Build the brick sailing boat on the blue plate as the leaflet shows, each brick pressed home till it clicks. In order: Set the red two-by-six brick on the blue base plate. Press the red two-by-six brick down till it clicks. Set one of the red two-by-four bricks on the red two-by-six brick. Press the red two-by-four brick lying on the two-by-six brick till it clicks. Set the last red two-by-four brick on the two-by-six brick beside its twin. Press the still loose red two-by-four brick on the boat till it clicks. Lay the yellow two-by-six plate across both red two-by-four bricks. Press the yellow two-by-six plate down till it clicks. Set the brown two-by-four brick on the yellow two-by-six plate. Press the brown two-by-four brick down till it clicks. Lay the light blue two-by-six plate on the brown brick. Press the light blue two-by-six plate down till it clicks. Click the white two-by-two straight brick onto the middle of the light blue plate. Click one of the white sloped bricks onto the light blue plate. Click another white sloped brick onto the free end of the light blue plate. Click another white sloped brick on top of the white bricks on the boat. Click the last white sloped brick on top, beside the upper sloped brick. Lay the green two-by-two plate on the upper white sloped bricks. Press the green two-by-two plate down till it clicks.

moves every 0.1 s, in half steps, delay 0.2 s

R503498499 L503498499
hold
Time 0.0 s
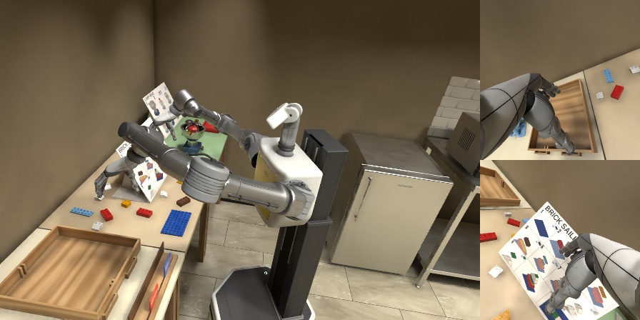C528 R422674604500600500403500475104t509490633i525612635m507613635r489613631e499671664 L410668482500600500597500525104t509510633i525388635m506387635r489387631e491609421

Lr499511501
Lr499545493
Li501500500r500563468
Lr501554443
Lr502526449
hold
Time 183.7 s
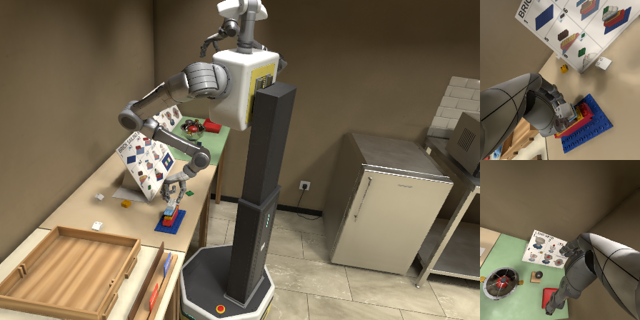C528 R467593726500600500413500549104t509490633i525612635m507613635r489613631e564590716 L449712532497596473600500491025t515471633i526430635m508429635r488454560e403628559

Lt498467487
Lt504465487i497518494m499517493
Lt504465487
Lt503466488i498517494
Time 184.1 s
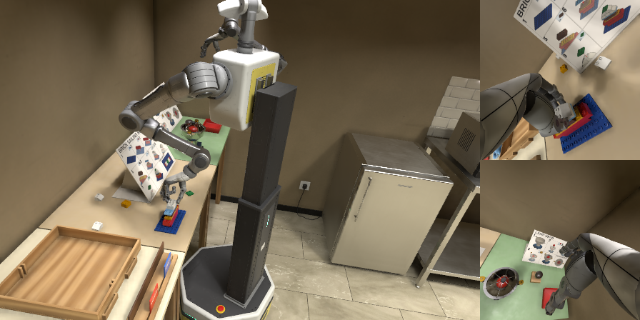C528 R468593726500600500413500549104t509490633i525612635m507613635r489613631e564590716 L449712532497596472600500491025t515472633i525431635m507429635r488454560e403629559

L502508496t501483496i499508498m500508498
L501504498t500500499i501500500m500500501
L501500498500500500500t500501500i500499500m500499500
hold
L502498496t500499500i500499500m500499499
L502496496t500500499i500499500m500499500
L497482496500498500500t499504500i500494500m500495500r500501501
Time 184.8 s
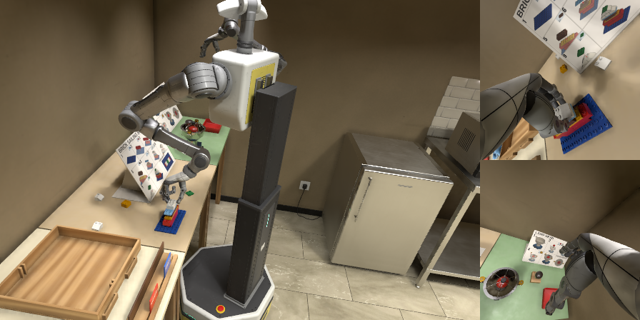C528 R467593726500600500413500549104t509490633i525612635m507613635r489613631e564590716 L449712532497596472600500491030t515474634i526429635m507428635r488454560e403629559

L490464497502494501500t499508500i500489500m500491500r500502505
L480450499503486499500t498509501i500488500m500489500r501501506
L470442501503478499500t498509500i500489500m500489500r501501506
L458434503504470500500t498509500i500490500m500489500r501501506
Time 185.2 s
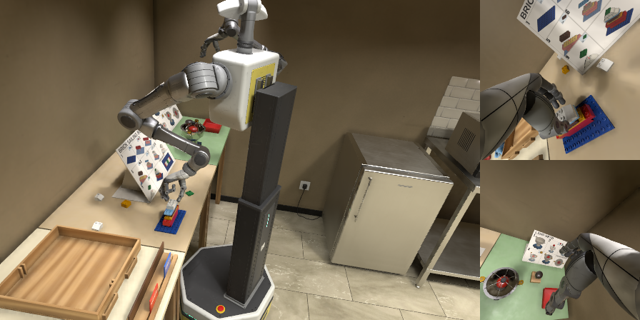C528 R467593726500600500413500549104t509490633i525612635m507613635r489613631e564590716 L448707532498596473600500494042t514479633i526420635m507421635r488455563e400624559

L445426506506464501500t499508500i500492500m500491500r500501505
L436422508506462501500
L429420507506462501500
L427418508505460503500i500499500
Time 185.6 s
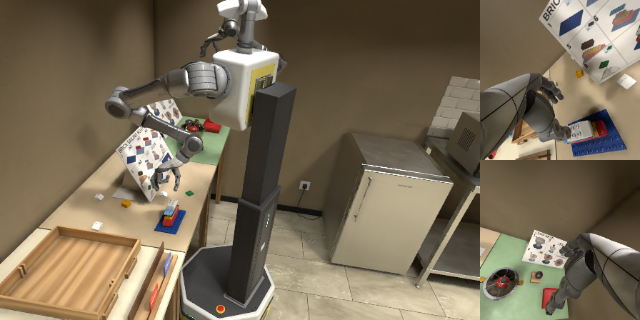C528 R467593726500600500413500549104t509490633i525612635m507613635r489613631e564590716 L438693534504597476599500517065t512490634i526409635m507408635r489456570e387605551

L426418509505460503500
L425420511504460502500
L423422510504462502500
L419426510505462503500
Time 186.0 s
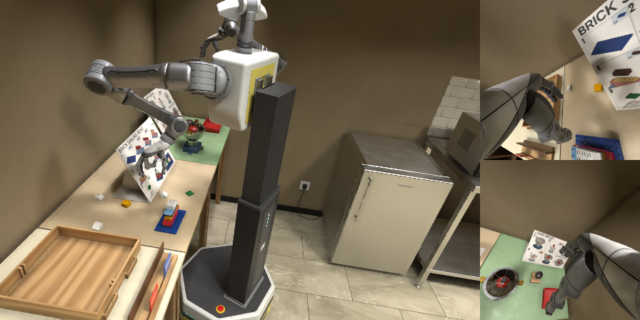C528 R467593726500600500413500549104t509490633i525612635m507613635r489613631e564590716 L423676536508598482590501544068t512491634i526407635m507407635r489456571e378575535

L417430509507460504500
L414436510506460505500
L410442513504462504500
L403452514504462504500
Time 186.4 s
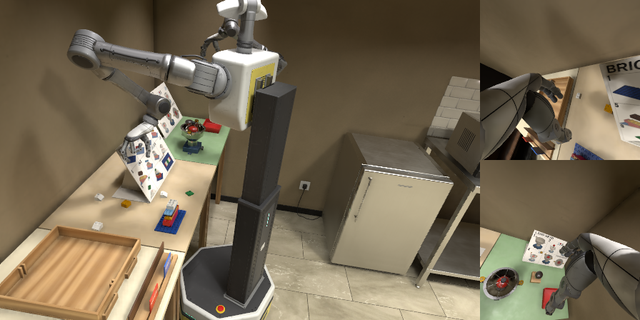C528 R467593726500600500413500549104t509490633i525612635m507613635r489613631e564590716 L408663539510599487576500565068t512491634i526407635m507407635r489456571e379556520

L399460514505462507500
L394472514504462509500
L391484516504464509500
L389500515504464509500
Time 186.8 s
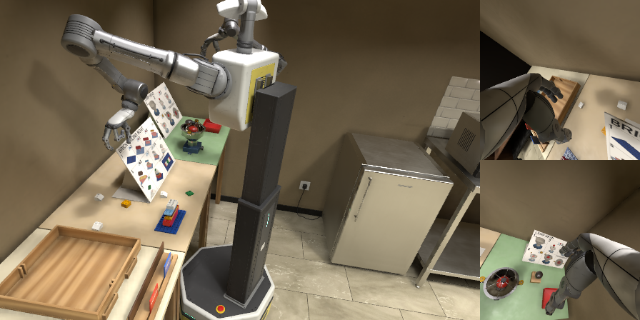C528 R467593726500600500413500549104t509490633i525612635m507613635r489613631e564590716 L386652543509599494552500585068t512491634i526407635m507407635r489456571e383544506

L390510518504466511500e490520524
L402532517504468511500e485534539
L418558517504474511500
L446586513503480508500
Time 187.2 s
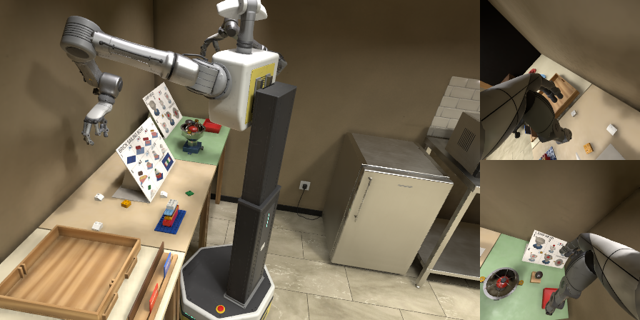C528 R467593726500600500413500549104t509490633i525612635m507613635r489613631e564590716 L362652547504600498529500596068t512491634i526407635m507407635r489456571e382549509

L478604509502488505500
L502614505
L512618504501498503500
L515620505501498503500
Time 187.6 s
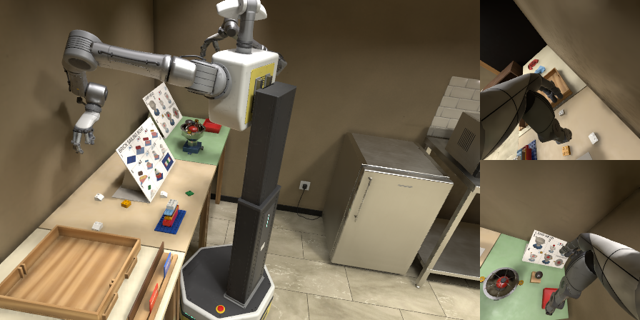C528 R467593726500600500413500549104t509490633i525612635m507613635r489613631e565590716 L352670550501600500516500599068t512491634i526407635m507407635r489456571e378564518

L515620505501498503500
L515616505501498503500
L516616504e511592544
L516608504502498501500
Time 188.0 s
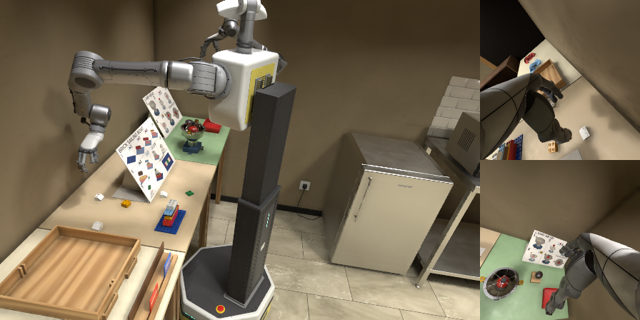C528 R467593726500600500413500549104t509490633i525612635m507613635r489613631e565590716 L354694551500600500514500599068t512491634i526407635m507407635r489456571e378582526

L516598504
L515580501
L513566500499500502500
L509542500
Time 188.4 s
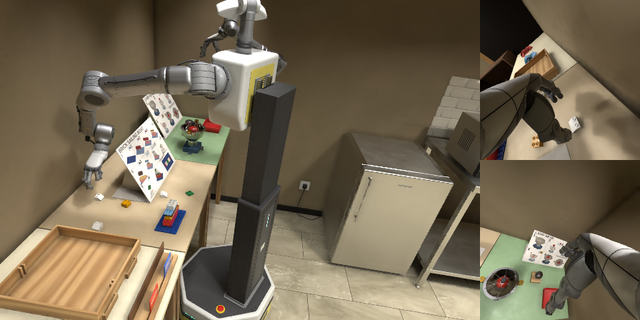C528 R467593726500600500413500549104t509490633i525612635m507613635r489613631e565590716 L356713552500600500512500599068t512491634i526407635m507407635r489456571e380595531

hold
L501502498502500501500
L502498496
Lt500499500i500501500
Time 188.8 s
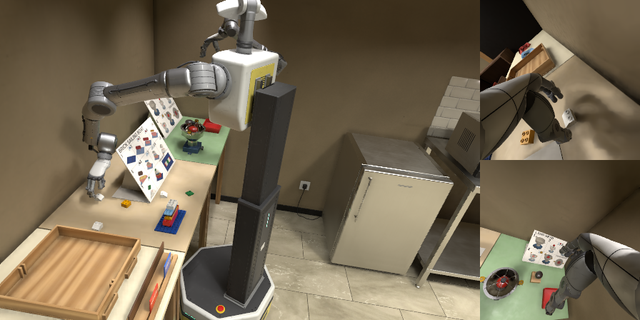C528 R467593726500600500413500549104t509490633i525612635m507613635r489613631e565590716 L357723553500600499512501599068t512491634i526407635m507407635r489456571e383604534

L504508497t501496500i500504500m500504500
L504522497500498500500t501492500i500507500m500507500
L504532497t502490500i500510500m500510500
L501530498t502489500i500511500m500511500
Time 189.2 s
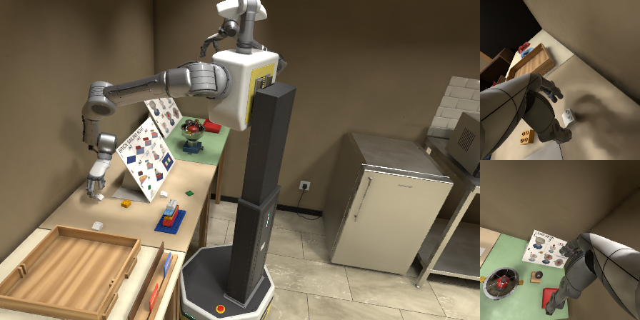C528 R467593726500600500413500549104t509490633i525612635m507613635r489613631e565590716 L358724553500600500511500599064t512489634i526409635m507409635r489456571e384606534

L501526498t502490500i500511500m500511500
L501520498t501491500i500511500m500511500
L502512496t501491500i500511500m500511500
L502506496t501491500i500505500m500505500
